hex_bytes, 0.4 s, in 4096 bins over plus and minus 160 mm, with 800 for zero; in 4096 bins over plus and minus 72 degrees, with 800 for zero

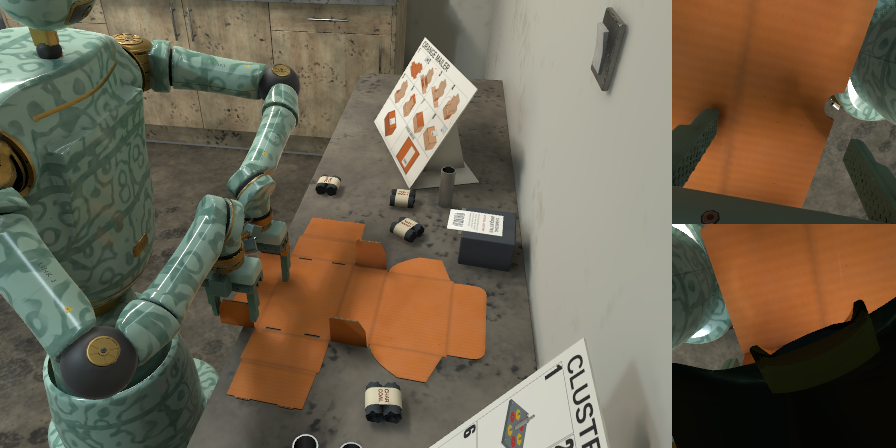R -201 719 733, 1 100 1, 97 -1 -24, 64. L -170 737 868, -1 100 1, -97 -1 23, 96. Base. Camera 758, -1 58 81, 100 2 0

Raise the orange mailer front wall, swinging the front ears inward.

80285C7D99778067FF855802805869800800800204800800800
